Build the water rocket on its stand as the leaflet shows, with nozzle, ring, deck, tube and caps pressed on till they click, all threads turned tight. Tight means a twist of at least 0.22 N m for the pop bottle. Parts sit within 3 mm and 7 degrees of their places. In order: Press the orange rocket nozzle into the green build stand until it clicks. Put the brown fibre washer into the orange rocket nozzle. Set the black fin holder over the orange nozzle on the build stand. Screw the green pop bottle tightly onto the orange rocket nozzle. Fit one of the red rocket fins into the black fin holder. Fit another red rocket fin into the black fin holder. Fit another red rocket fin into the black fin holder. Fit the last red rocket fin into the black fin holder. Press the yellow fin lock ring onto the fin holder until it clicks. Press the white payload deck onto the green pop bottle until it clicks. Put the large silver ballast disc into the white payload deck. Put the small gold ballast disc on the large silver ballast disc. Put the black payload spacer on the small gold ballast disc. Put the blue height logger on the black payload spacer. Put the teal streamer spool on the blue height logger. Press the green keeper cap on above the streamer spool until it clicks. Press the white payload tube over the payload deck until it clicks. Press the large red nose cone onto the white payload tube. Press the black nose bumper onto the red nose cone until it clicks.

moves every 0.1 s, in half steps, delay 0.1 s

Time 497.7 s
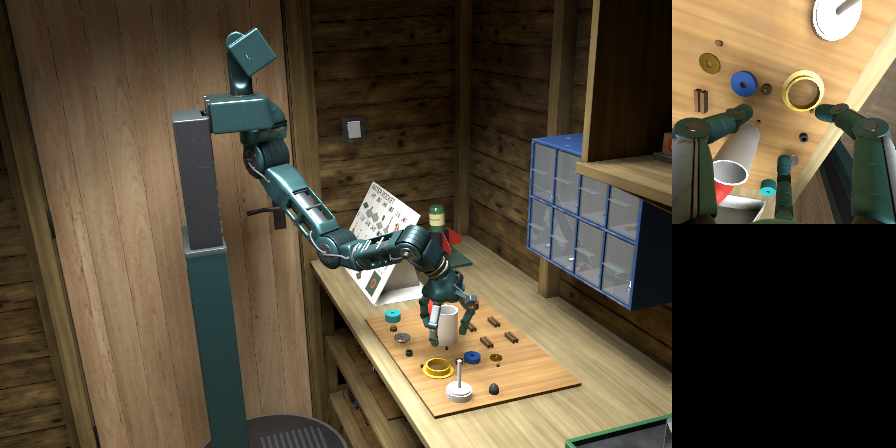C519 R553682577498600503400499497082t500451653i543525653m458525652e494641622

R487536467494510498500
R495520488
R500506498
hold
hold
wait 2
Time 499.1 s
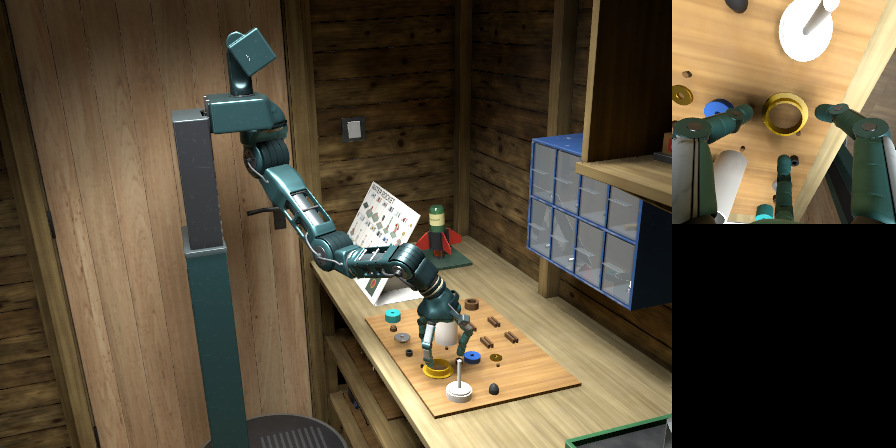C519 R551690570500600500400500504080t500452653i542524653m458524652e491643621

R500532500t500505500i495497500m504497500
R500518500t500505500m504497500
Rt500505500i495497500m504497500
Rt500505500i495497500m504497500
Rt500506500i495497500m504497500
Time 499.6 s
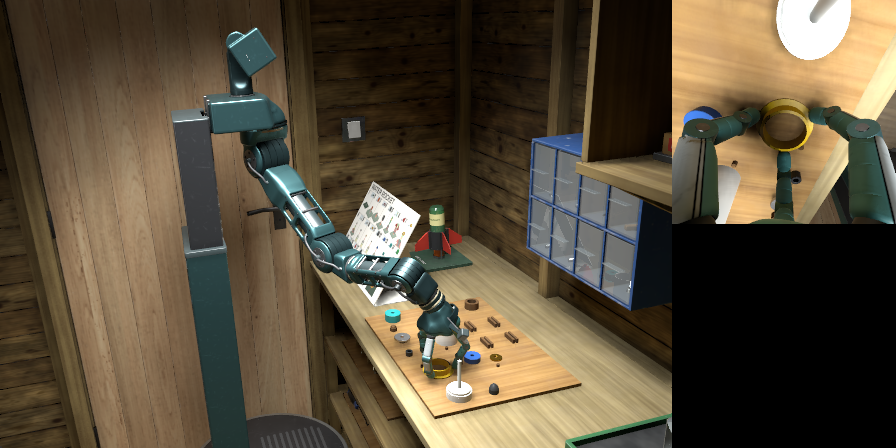C519 R551698571500600500400500504064t500460653i535520653m465520653e490644622

Rt500506500i495497500m505497500
Rt500506500i495497500m505497500
R500496500t500502499i498499499m501499499
R500480502t500507498i491495497m508495498
R506458504500498500500t500513495i484491493m516491494
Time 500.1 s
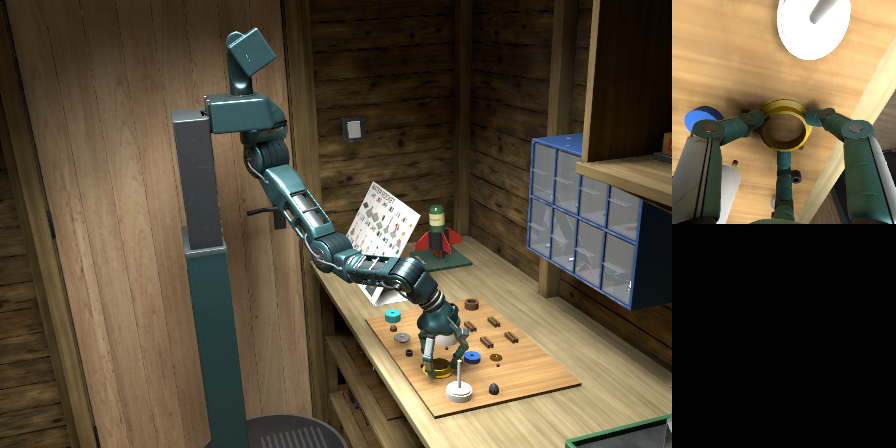C519 R551697571500600500400500504054t500465653i531518653m469518653e490644622

R522440520500494500500t500517494i479488491m520488492
R541426539502490500500
R554418554502484500500
R559416565500482500500
R557416571500482500500
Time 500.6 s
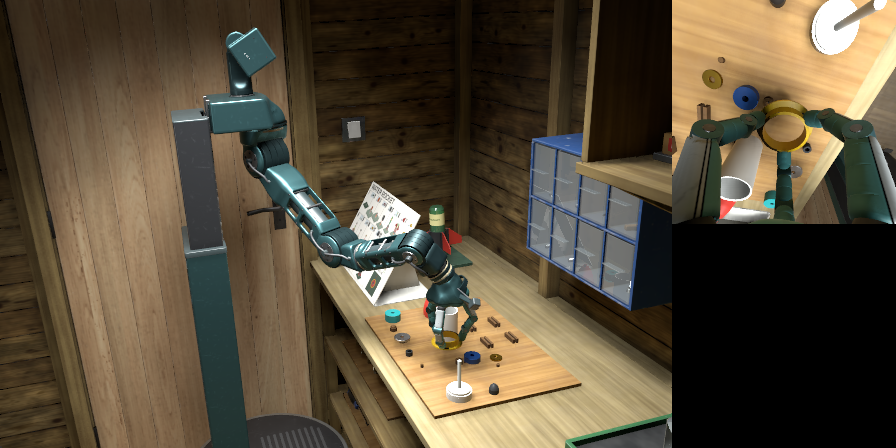C519 R559681578500600500400500496051t500467652i530517652m470517652e496640623

R550420572500484500500
R539432563500486500500
R528450550500488500500
R517482535502492500500
R512512525502494500500
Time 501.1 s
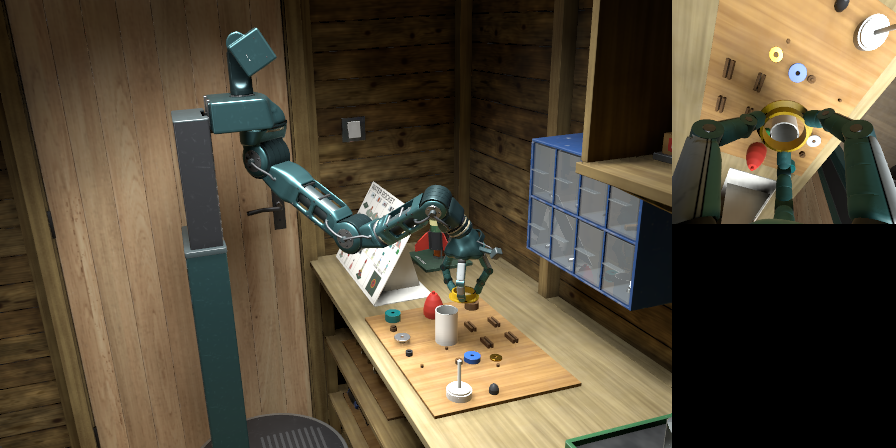C519 R571661596500600499402500482051t500467652i530517652m470517652e506633628

R505532514
R502536506
R500524502
hold
hold
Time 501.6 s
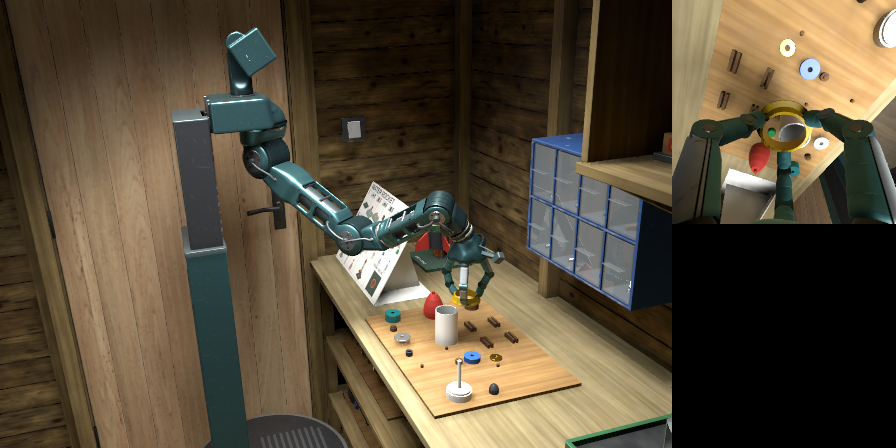C519 R573667600500600500402500479051t500467652i530517652m470517652e506636631

hold
hold
hold
R500500498
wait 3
B500500503
B499500511
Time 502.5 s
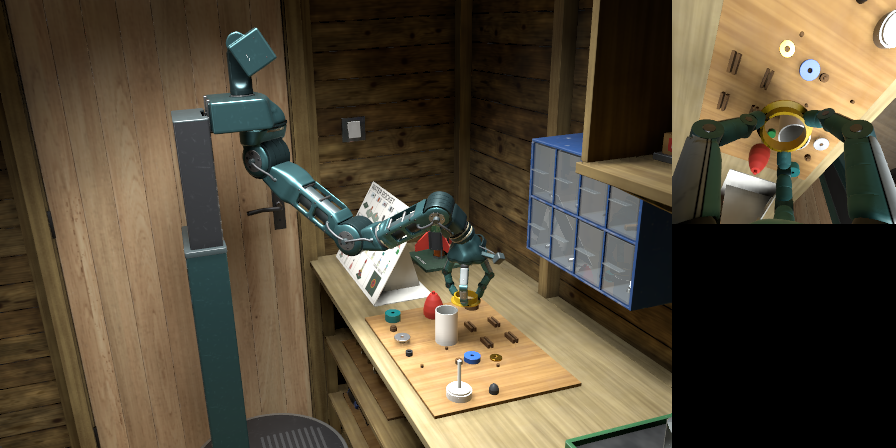C519 R573667599500600500402500479051t500467652i530517652m470517652e506636630

B499500524
B498500536
R502500504 B498500547
B497500556
B497500564
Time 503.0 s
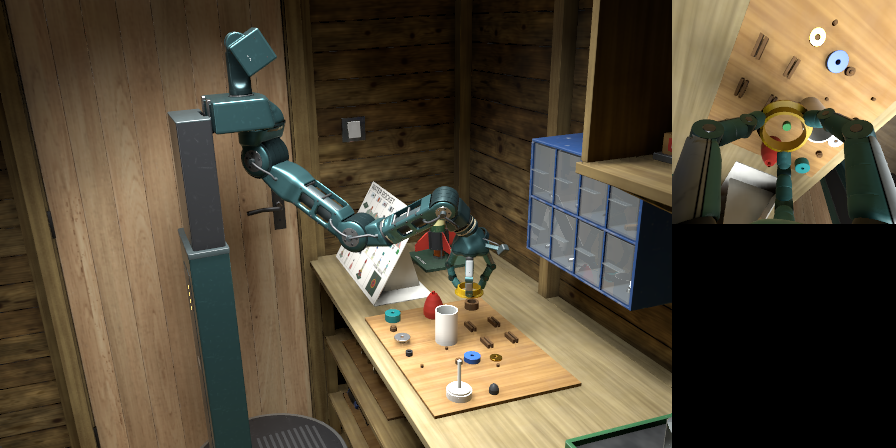C519 R578667614500600500405500469051t500467652i530517652m470517652e509636638

R500498502 B497500569
B497500573
B496500576
B496500576
R498500500 B496500574
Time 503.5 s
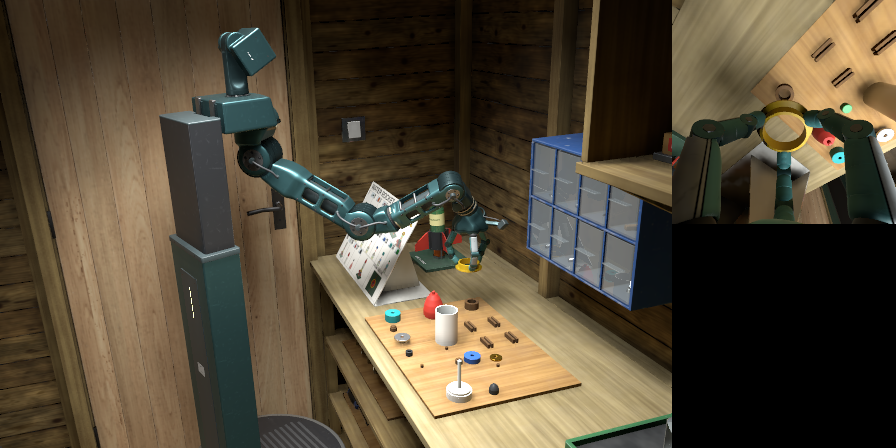C519 R585667656500600500417500445051t500467652i530517652m470517652e512636660

B496500570
B497500564
B498500556
B498500546
R500500498 B498500535
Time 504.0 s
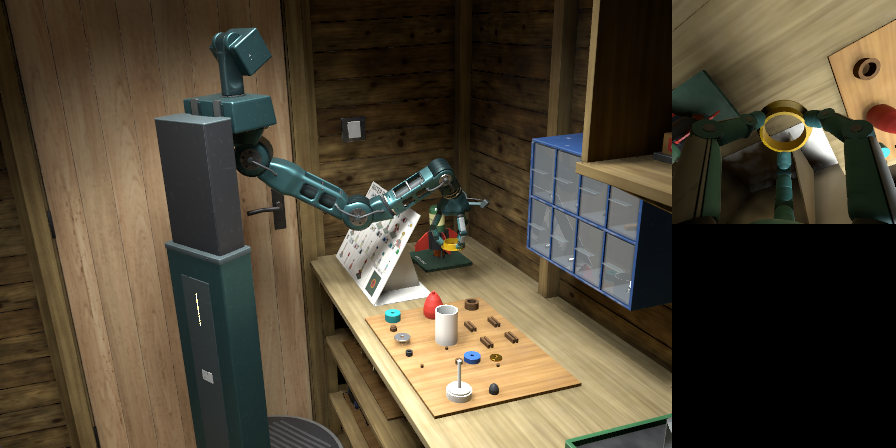C519 R581667696500600500433500425051t500467652i530517652m470517652e509636681

B498500524
B499500513
R500500496
R502500498
Ri480489493m520489492
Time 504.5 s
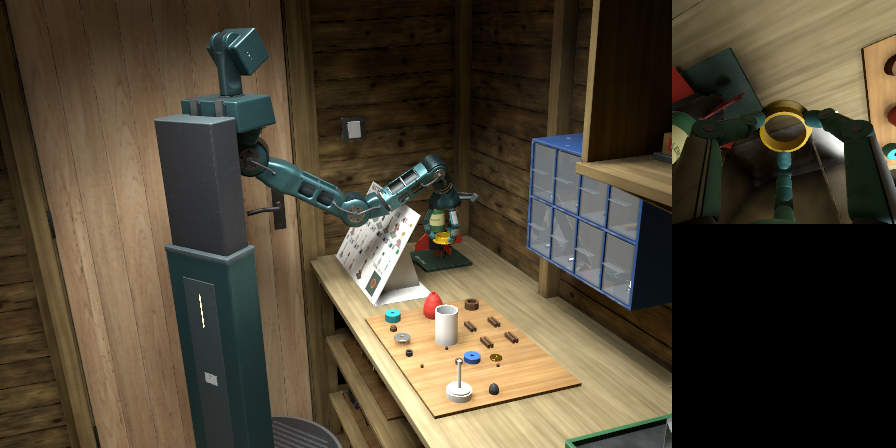C519 R577667707500600500440500420051t500467652i530517652m470517652e507636688

hold
hold
R500478502
R501458508
R504452524
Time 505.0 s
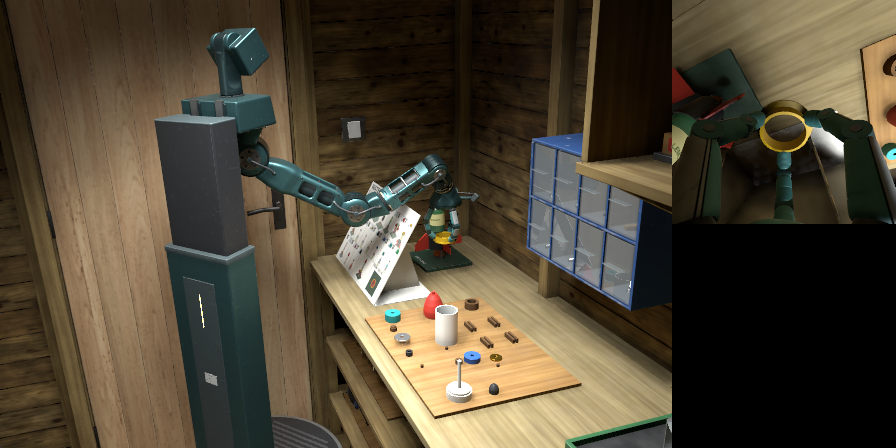C519 R578665707500600500440500420051t500467652i530517652m470517652e507635687

R507452543500502500500
R509448569498504502500
R509446589
R506444601500504500500
R500444600
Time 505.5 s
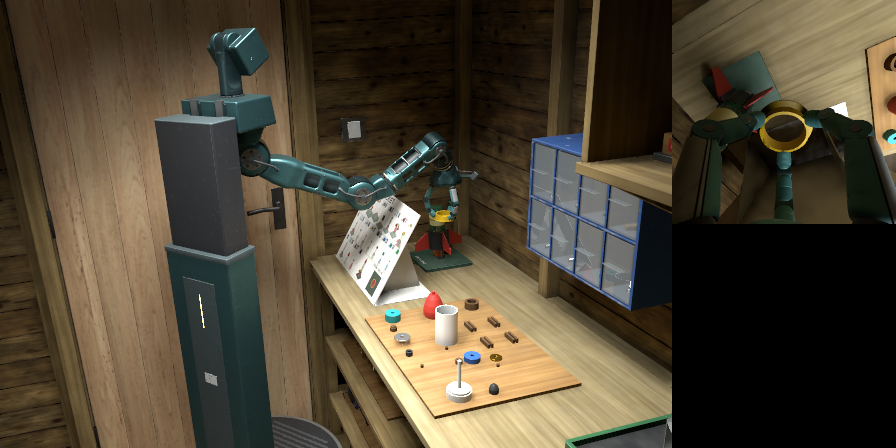C519 R580651722499600499438499421051t500467652i530517652m470517652e512624696

R495452586500502498500
R493466566500502498500
R494492546
R498518530
R499536516
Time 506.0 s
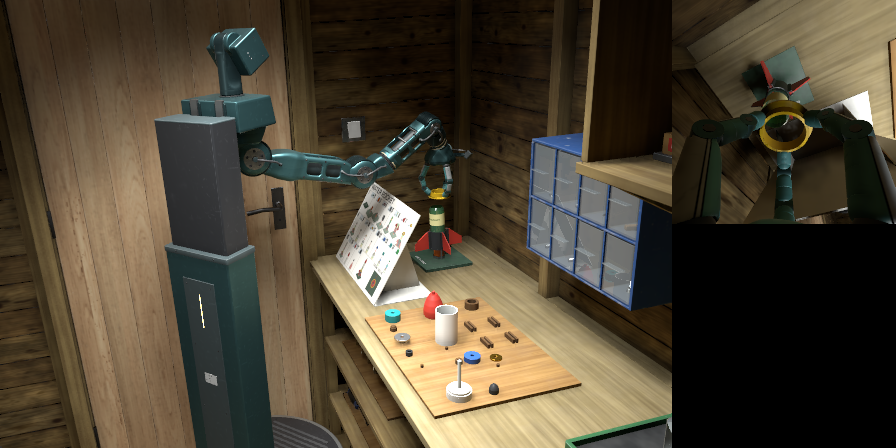C519 R579641743500600500436499423051t500467652i530517652m470517652e512613709

R498538506
R500524502502500498500
hold
hold
hold
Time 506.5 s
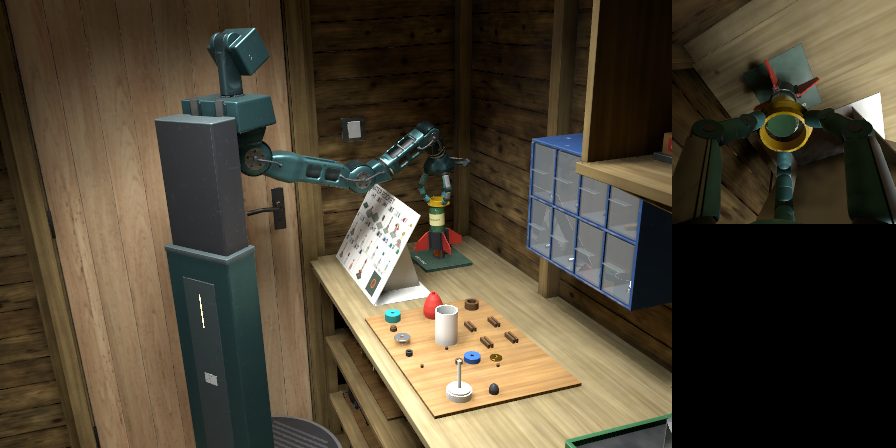C519 R579648745500600500436500423051t500467652i530517652m470517652e511617710

R492506505496500494500
R485514511493500489500
R487520509494500494500
R496520502
R500532498
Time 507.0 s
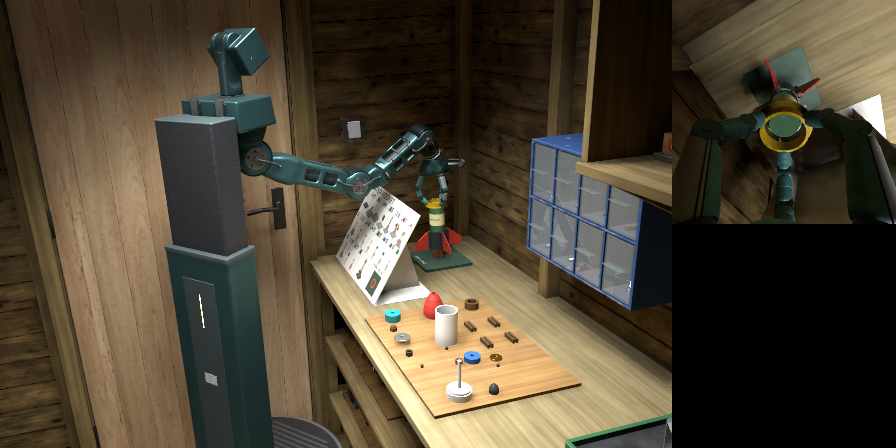C519 R577651747505600497436501423051t500467652i530517652m470517652e508623712

R502550496
R504562498
R504566498
R502558498
R504546496502500500500
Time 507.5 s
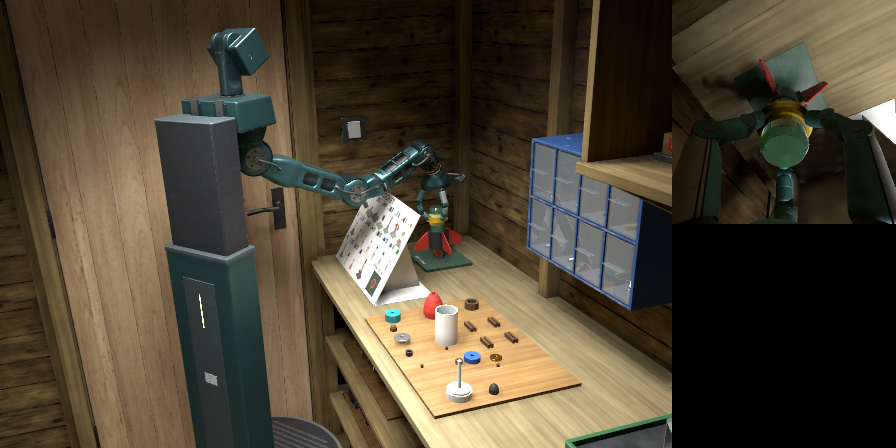C519 R577665746505600497436501423051t500467652i530517652m470517652e506628710

R508530495504500504500
R509516493505500508500
R506506494t500515495i480490492m520490492
R502504498i480490492m520490492
Ri480490492m520490492
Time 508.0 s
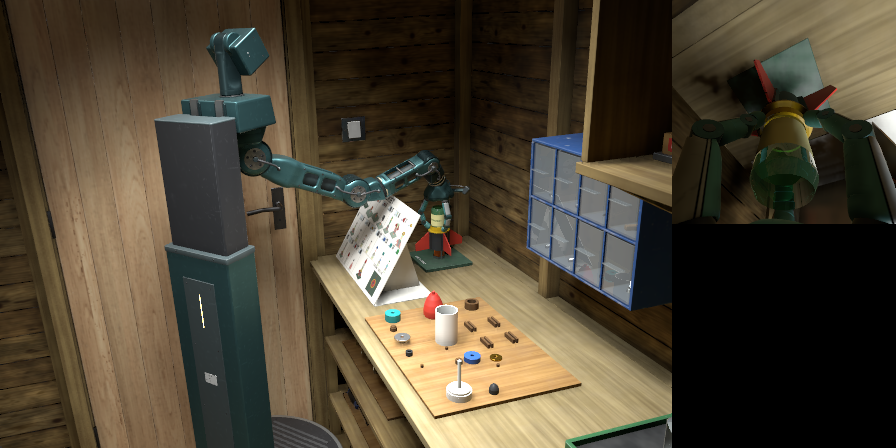C519 R579672745501600500436500423051t500467652i530517652m470517652e507628708

Ri480490492m520490492
Rt500519493i476487489m524487489
Rt500529487i464480479m536480479
R500506500t500533484i460478475m540478475
R500512500i459477474m540478475
R500518500i459477474m540478475
R498528500i459477474m540478475
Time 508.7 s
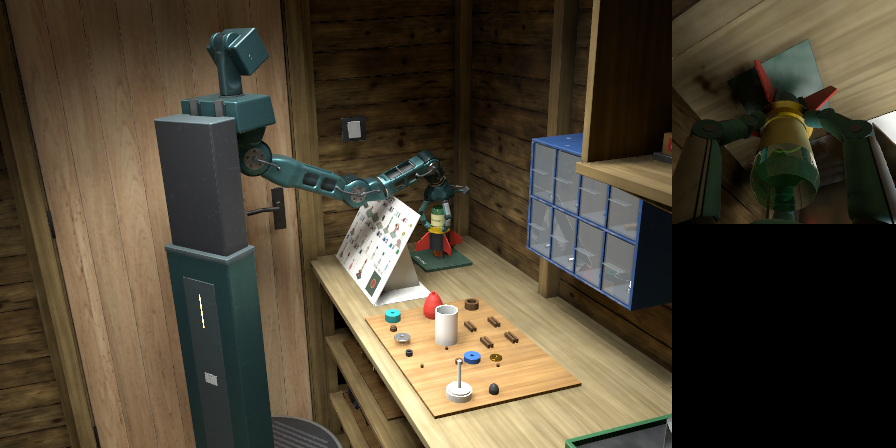C519 R579672745501600500436501423050t500468652i529517652m470517651e507628708

R500538500
R498544500
R498544500
R500536500
R500526500
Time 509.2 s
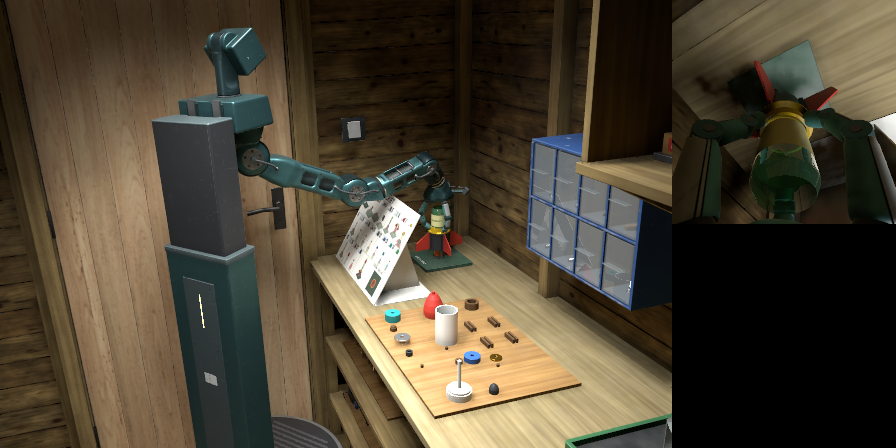C519 R579673745503600501436502423050t500468651i529517652m470517651e507627708

R500518500
R498512500
hold
hold
R498502500500504502500
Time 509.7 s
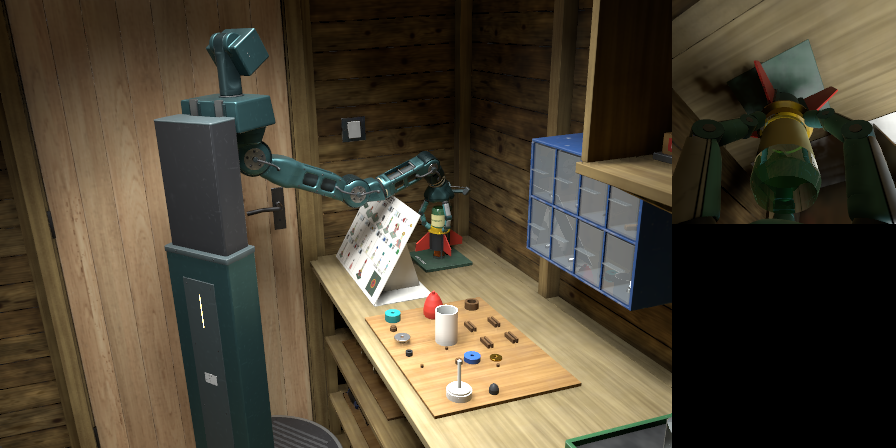C519 R579672745501600500436501423050t500468651i529517652m471517651e507628708

R498494500500508502500
R500492500
hold
hold
R498496500t500525489i468482483m531482484
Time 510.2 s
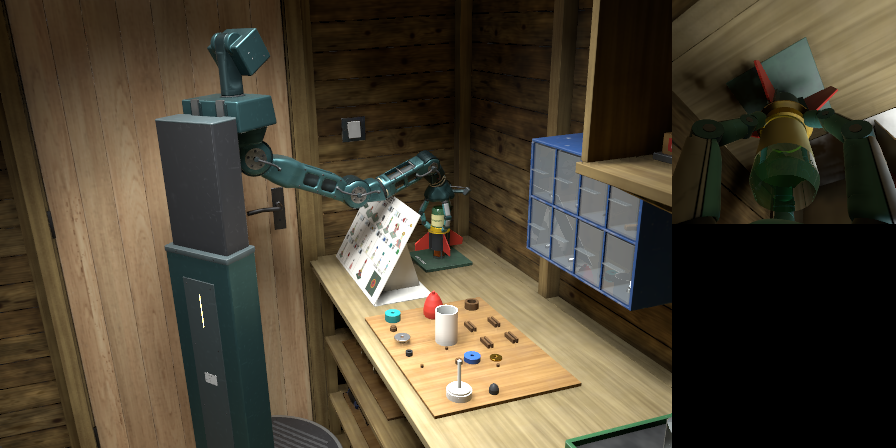C519 R579672745500600500434500425050t500468652i529517652m470517651e507628708

R500498500t500509497i488493496m512493496
R500500500t500499500i500500501m500500501
R498500500t500499500i501500500m499500500
Rt500499500i501501500m499501500
Rt500499499i501501499m499501499
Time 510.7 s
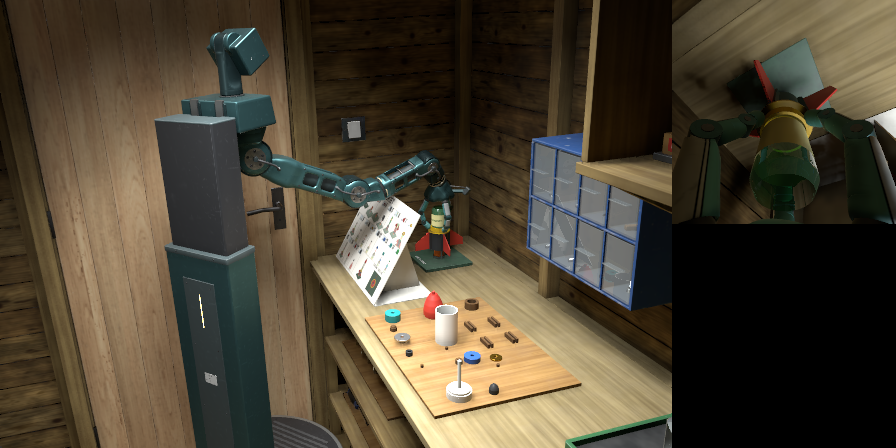C519 R579672745501600500434501425055t500465652i531518653m468518652e507628708

Rt500494500i505503500m496502500
Rt500492500i506503499m494503500
Rt500494501i504502500m496502501
R498502500
hold
